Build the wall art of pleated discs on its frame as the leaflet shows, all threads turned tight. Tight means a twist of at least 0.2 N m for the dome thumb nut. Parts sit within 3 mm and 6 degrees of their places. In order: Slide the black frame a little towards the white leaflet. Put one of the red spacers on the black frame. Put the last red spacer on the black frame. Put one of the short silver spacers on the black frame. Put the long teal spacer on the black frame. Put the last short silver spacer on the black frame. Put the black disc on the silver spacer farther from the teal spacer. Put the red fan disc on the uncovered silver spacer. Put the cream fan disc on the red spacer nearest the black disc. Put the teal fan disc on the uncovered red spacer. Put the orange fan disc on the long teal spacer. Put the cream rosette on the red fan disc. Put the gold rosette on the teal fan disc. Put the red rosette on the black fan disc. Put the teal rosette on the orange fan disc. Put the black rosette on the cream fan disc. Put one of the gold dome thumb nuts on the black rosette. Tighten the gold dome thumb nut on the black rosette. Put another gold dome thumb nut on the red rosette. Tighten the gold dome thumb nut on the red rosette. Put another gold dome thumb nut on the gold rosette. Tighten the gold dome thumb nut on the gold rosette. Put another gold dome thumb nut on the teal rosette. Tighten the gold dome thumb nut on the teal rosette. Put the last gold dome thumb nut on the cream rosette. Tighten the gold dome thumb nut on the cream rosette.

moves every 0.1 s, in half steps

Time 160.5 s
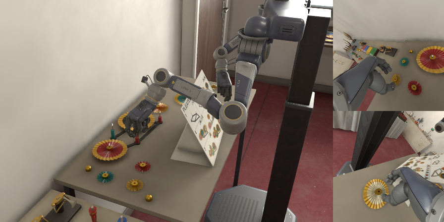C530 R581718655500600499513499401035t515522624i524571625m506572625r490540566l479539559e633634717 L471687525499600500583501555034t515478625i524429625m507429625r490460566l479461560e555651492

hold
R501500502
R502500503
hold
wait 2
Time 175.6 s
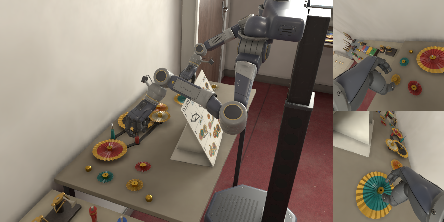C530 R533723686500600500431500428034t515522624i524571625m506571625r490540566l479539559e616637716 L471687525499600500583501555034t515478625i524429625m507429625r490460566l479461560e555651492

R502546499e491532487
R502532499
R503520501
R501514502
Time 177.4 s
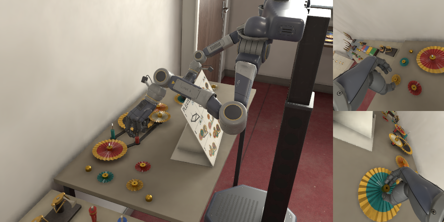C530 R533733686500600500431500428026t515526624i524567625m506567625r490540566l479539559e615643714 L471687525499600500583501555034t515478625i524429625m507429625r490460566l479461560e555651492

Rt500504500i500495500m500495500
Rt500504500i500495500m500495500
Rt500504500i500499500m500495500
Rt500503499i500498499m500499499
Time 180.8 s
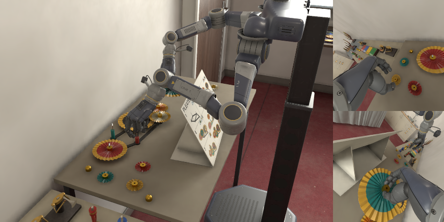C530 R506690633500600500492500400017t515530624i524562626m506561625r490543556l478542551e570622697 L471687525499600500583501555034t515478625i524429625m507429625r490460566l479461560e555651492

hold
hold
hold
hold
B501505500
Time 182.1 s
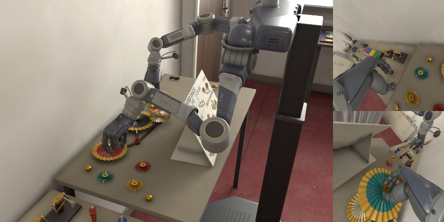C530 R486690606500600500492500400017t515530624i524562626m506561625r490543556l478542551e550622669 L451687497499600500584501555034t515478625i524429625m507429625r490460566l479461560e535651464

B512556500
B511553500
B510548500
B509541500
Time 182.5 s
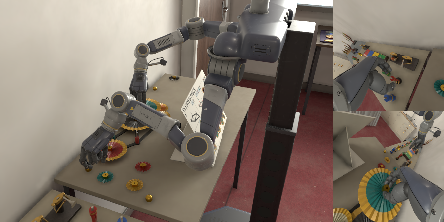C530 R471690586500600500492500400017t515530624i524562626m506561625r490543556l478542551e536622650 L436687477500600500584500555034t515478625i524429625m507429625r490460566l479461560e521651444

B507533500
B505524500
B503513500
hold
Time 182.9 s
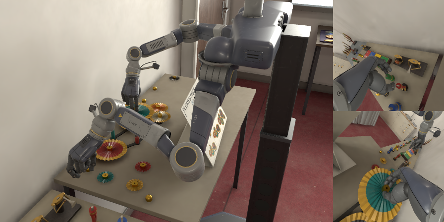C530 R465690577500600500492500400017t515530624i524562626m506561625r490543556l478542551e529622641 L430687468500600500584500555034t515478625i524429625m507429625r490460566l479461560e514651435

hold
hold
hold
hold
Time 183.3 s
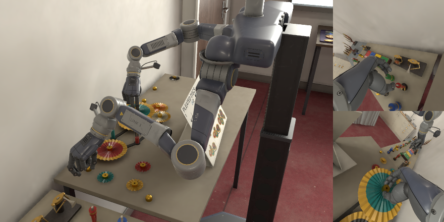C530 R466690578500600500492500400017t515530624i524562626m506561625r490543556l478542551e529622641 L430686469499600500584501555034t515478625i524429625m507429625r490460566l479461560e514651435

hold
hold
hold
hold
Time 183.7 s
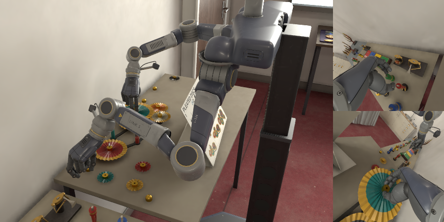C530 R465690577500600500492500400017t515530624i524562626m506561625r490543556l478542551e529622641 L430687468500600500584500555034t515478625i524429625m507429625r490460566l479461560e514651435

R503512501500504500500
R502528499500508500500
R502544499500514500500
R503554501500518500500e507526500
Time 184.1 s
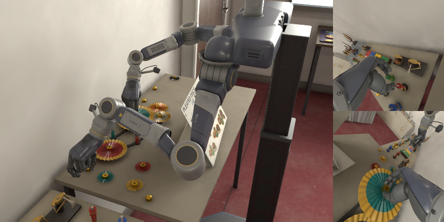C530 R465696577500600500486500401017t515530624i524562626m506561625r490543556l478542551e530625641 L430687469499600500584500555034t515478625i524429625m507429625r490460566l479461560e514651435

R504560499500518500500e505528497 L503498501
R503558501499518503500e505530497
R503548501499516503500e505526497
R503532501500512500500
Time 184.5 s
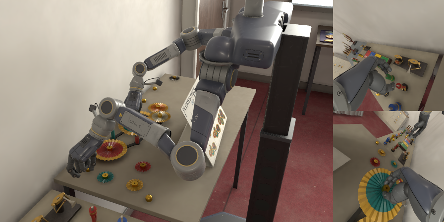C530 R465709577500600500473500404017t515530624i524562626m506561625r490543556l478542551e531631640 L430687469499600500584501555034t515478625i524429625m507429625r490460566l479461560e514651435

R503516501
hold
hold
hold
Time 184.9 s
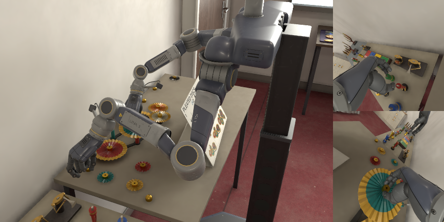C530 R465711577500600500470500404017t515530624i524562626m506561625r490543556l478542551e531632640 L430687469499600500584501555034t515478625i524429625m507429625r490460566l479461560e514651435

hold
hold
R502502499
R501506497
R501508497
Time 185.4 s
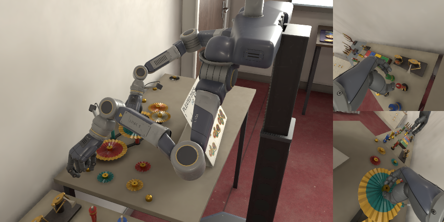C530 R465712576500600500470500404017t515530624i524562626m506561625r490543556l478542551e531633639 L430687469499600500584501555034t515478625i524429625m507429625r490460566l479461560e514651435

R503508501
R504508499
R503506501
R503504501
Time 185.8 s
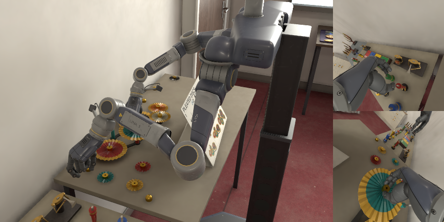C530 R465714576500600500470500404017t515530624i524562626m506561625r490543556l478542551e531634639 L430687469499600500584501555034t515478625i524429625m507429625r490460566l479461560e514651435

R503504501
R503504501
R503504501
R503506501
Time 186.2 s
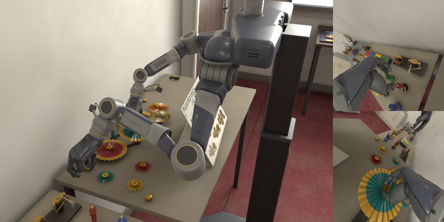C530 R465715576500600500470500404017t515530624i524562626m506561625r490543556l478542551e531635638 L430687469499600500584501555034t515478625i524429625m507429625r490460566l479461560e514651435

R503508501
R503508501
R503508501
R503510501
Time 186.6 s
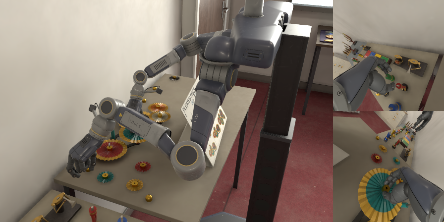C530 R465717576500600500470500404017t515530624i524562626m506561625r490543556l478542551e531637638 L430687469499600500584501555034t515478625i524429625m507429625r490460566l479461560e514651435

R503510501
R503508501
R503508501
R503510501e497504495
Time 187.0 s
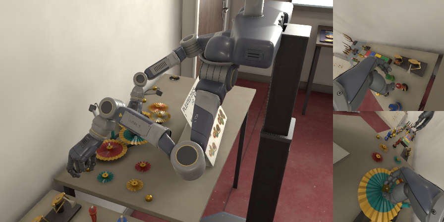C530 R465720576500600500470500404017t515530624i524562626m506561625r490543556l478542551e531639637 L430687469499600500584501555034t515478625i524429625m507429625r490460566l479461560e514651435

R503510501e497502495
R503508501
R503508501
R503508501
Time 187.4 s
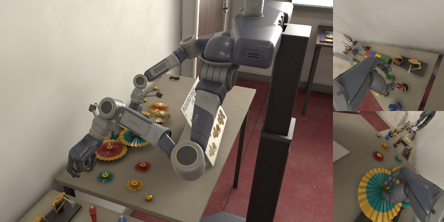C530 R465723576500600500470500404017t515530624i524562626m506561625r490543556l478542551e531640636 L430687469499600500584501555034t515478625i524429625m507429625r490460566l479461560e514651435

R503508501
hold
hold
R503500501t501511497i499493498m500496499
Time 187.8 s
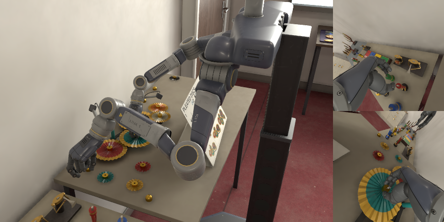C530 R465724576500600500470500404017t515530624i524562626m506561625r490543556l478542551e531641635 L430687469499600500584501555034t515478625i524429625m507429625r490460566l479461560e514651435

Rt501504499i500497499m500498499
Rt500499500i500501500m500501500
Rt500498500i500502500m500502500
Rt500497500i499504500m500504500
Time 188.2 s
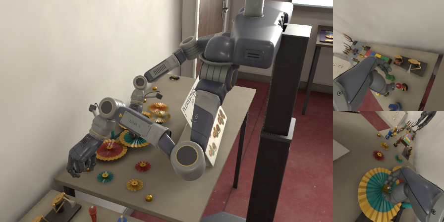C530 R465724576500600500470500404021t515527624i524563626m506563625r490543556l478542551e531641635 L430687469499600500584501555034t515478625i524429625m507429625r490460566l479461560e514651435

Rt500496500i500504500m500504500
R503498501t500494500i500508500m500508500r500499502l500499501
Rt500496500r500498506l500498505
Rr500498504l500499504
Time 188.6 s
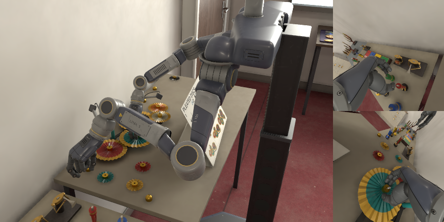C530 R465724576500600500470500404034t515522624i524571626m506571625r490542559l478540554e531641635 L430687469499600500584501555034t515478625i524429625m507429625r490460566l479461560e514651435

Rr500498506l501499506
Rr500499505
Rr500499505l501499504
R503496501r500500502
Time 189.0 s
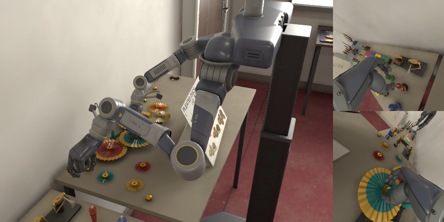C530 R465724576500600500470500404035t515522624i524572626m506571625r490540565l479539559e531641635 L430687469499600500584501555034t515478625i524429625m507429625r490460566l479461560e514651435

R503482501r500500501
R504464502
R507448514498504501500e508466526
R512440528498510501500
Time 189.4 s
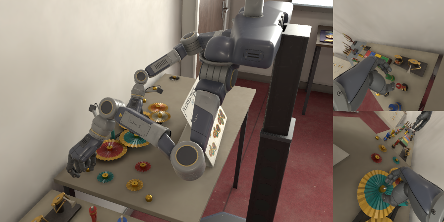C530 R465715578499600500468499405035t515522624i524572626m506571625r490540566l479539559e532636639 L430687468499600500584500555034t515478625i524429625m507429625r490460566l479461560e514651435

R520454559500518500500
R527476588500528500500e556476556
R531490602500532500500e568482556
R532496603500532500500e570490547
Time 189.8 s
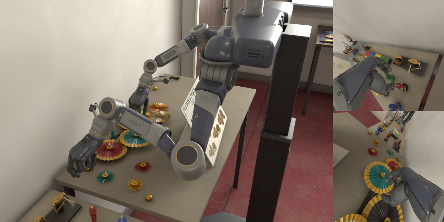C530 R471710597499600500449500414035t515522624i524572626m506571625r490540566l479539559e544630651 L430687469499600500584501555034t515478625i524429625m507429625r490460566l479461560e514651435

R532500603500532500500e570492540
R532502603500534500500e568490534
R531502602500534500500e566494528
R531504602499532498500e562498521
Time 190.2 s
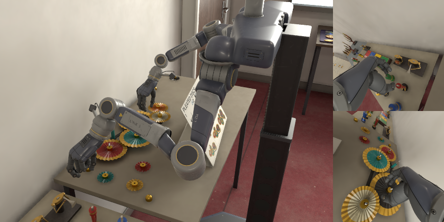C530 R477711617499600500431499427035t515522624i524572626m506571625r490540566l479539559e560628659 L430687469499600500584501555034t515478625i524429625m507429625r490460566l479461560e514651435

R531506602500532500500e559500516
R530508603500532500500e558502512
R531510602500532500500e553504508
R531512602500532500500e547506505
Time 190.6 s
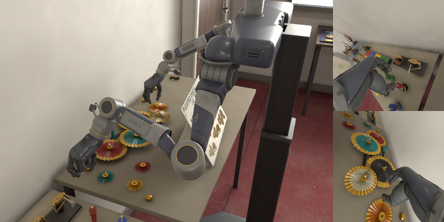C530 R484713642499600499414499449035t515522624i524572626m506571625r490540566l479539559e573628662 L430687469499600500584501555034t515478625i524429625m507429625r490460566l479461560e514651435

R529516594502530499500
R525516582502526499500
R519516562500520500500
R515518541500514500500
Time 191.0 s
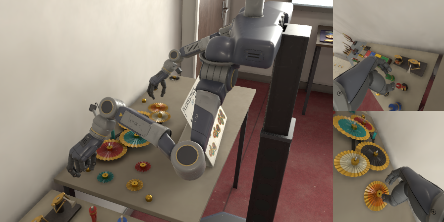C530 R489717659500600499406499466035t515522624i524572626m506571625r490540566l479539559e581631662 L430687469499600500584501555034t515478625i524429625m507429625r490460566l479461560e514651435

R508512519500508500500
hold
hold
hold
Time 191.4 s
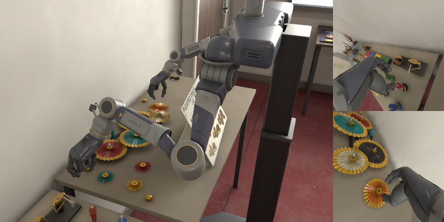C530 R489718660500600499405499468035t515522624i524572626m506571625r490540566l479539559e582633662 L430687469499600500584501555034t515478625i524429625m507429625r490460566l479461560e514651435

hold
hold
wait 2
R499512498e487502499
R499526498e487512494
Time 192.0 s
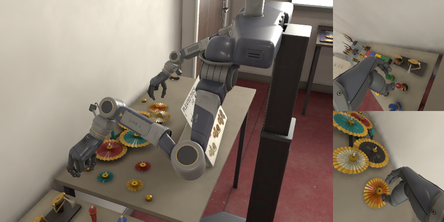C530 R489720660500600499405499468035t515522624i524572626m506571625r490540566l479539559e581633662 L430687469499600500584501555034t515478625i524429625m507429625r490460566l479461560e514651435

R502542499502500499500
R502550499
R500544500
R500532500
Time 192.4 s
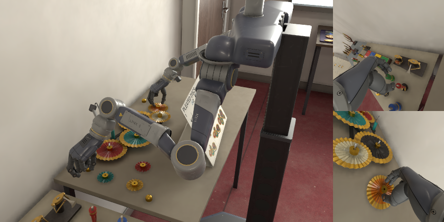C530 R488729660500600500405500468035t515522624i524572626m506571625r490540566l479539559e578640659 L430687469499600500584501555034t515478625i524429625m507429625r490460566l479461560e514651435

R502522499
R502514499
R502506499
hold
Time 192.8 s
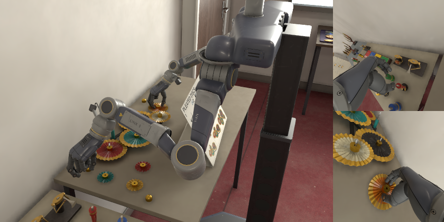C530 R488733660500600500405500468035t515522624i524572626m506571625r490540566l479539559e578643657 L430687469499600500584501555034t515478625i524429625m507429625r490460566l479461560e514651435

R503498501
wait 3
Rt500505500i500494500m500495500
hold
Ri500493500m500495500
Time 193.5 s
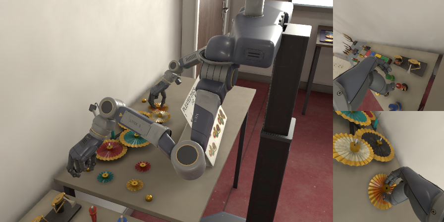C530 R489733660500600500405500468026t515526624i524567626m506567625r490540566l479539559e578643657 L430687469499600500584501555034t515478625i524429625m507429625r490460566l479461560e514651435

Rt500504500i500493500m500495500
Rt500504500i500493500m500495500
Rt500504500i500493499m500495500
Rt500499500i500498499m500495500
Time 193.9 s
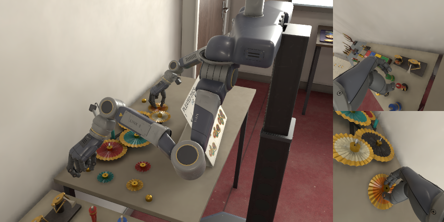C530 R489733660500600500405500468019t515527625i525561626m506562626r490540566l479539559e578643657 L430687469499600500584501555034t515478625i524429625m507429625r490460566l479461560e514651435

Rm500495500
Rt500505499i499496499m500499499
Rt501511498i499494499m500498499r500500499l500500499
Rt501514497i499494499m500497498r500500497l501500497
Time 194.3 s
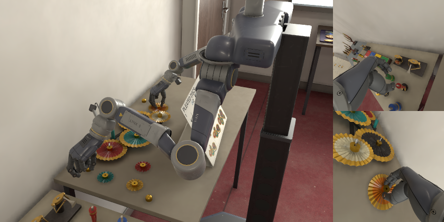C530 R489733660500600500405500468018t515527625i524560626m506560625r490540566l479539559e578643657 L430687469499600500584501555034t515478625i524429625m507429625r490460566l479461560e514651435

Ri499494498
Ri498493498m500496498r500500497l501501497
Rr500500497l501500497
hold
Rr500500497l500500498
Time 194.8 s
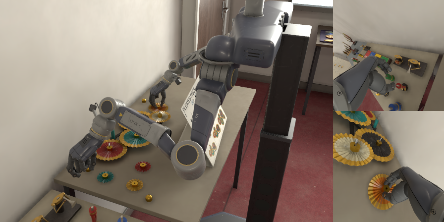C530 R489733660500600500405500468017t515528625i524560626m507560625r490540561l480539554e578643657 L430687469499600500584501555034t515478625i524429625m507429625r490460566l479461560e514651435

hold
R502490499r500501497l500501498
R502474499
R497452495500498500500e503464515
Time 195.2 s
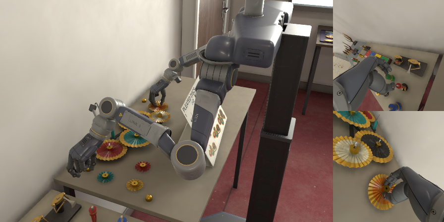C530 R488730660500600500405500468017t515528625i524560626m507560625r491541558l479540552e578641658 L430687469499600500584501555034t515478625i524429625m507429625r490460566l479461560e514651435

R490432488500496500500m499496498r499501499l500501499e500448519
R480422477500494500500t502513497i499492498m499495498e491442518
R469418463500490500500t502515496i499491497e478442514
R461422449500486500500t502516496i499490497m500494498r500501499l500501499e465450509
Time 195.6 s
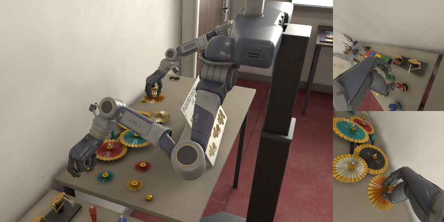C530 R483712654500600500408500462017t515528625i524560626m506560625r490541557l479541552e576629662 L430687469499600500584501555034t515478625i524429625m507429625r490460566l479461560e514651435

R459430438498484501500e457454504
R458440429498484501500r500501499
R459448424500484500500r500501499
R462454417500486500500
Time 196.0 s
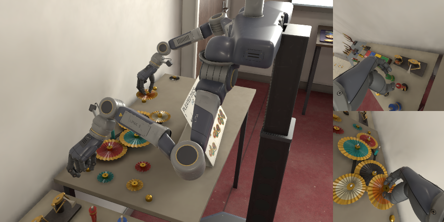C530 R474701640500600500412500452016t515529625i525560626m506560625r490542556l478542551e567620662 L430687469499600500584501555034t515478625i524429625m507429625r490460566l479461560e514651435

R466462412500486500500e446470488
R466470409500488500500e444470484
R465478408498490501500e435476478
R463488407498492501500
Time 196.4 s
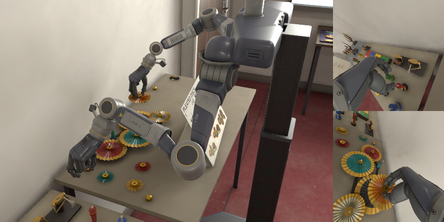C530 R465694618500600500418500443016t515529625i525560626m506560625r490543556l478542551e554613659 L430687469499600500584501555034t515478625i524429625m507429625r490460566l479461560e514651435

R459492409
R456502412501498502500e425494459
R449510416e421498449
R442518423500502500500e425510442
